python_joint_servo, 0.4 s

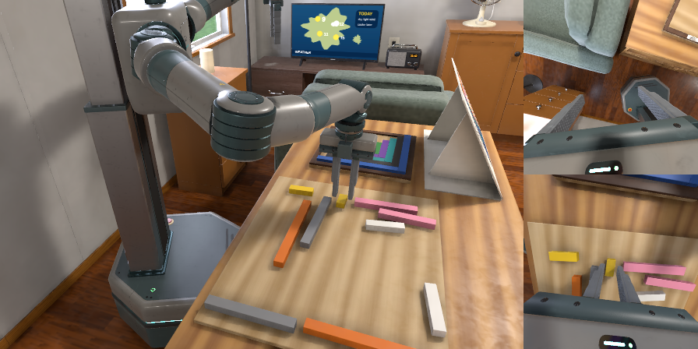R joints 81 66 -90 112 -97 84 -16, 528 -393 44, 0 0 -100, 89 -45 0, 29. L joints 107 68 -79 125 112 -108 62, 433 359 293, 0 0 -100, 0 -100 0, 128. Torso joints 581. Base. Camera 276 -1203 595, 5 86 -51, 100 -7 -3
right.servo_j([1.414, 1.144, -1.570, 1.961, -1.686, 1.465, -0.283])
right.gripper.move(0.029)
left.servo_j([1.867, 1.181, -1.373, 2.185, 1.948, -1.882, 1.075])
left.gripper.move(0.128)
torso.move(0.581)
base.move(0.000, 0.000, 0.000)

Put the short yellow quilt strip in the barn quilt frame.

right.servo_j([1.388, 1.140, -1.578, 1.952, -1.707, 1.441, -0.293])
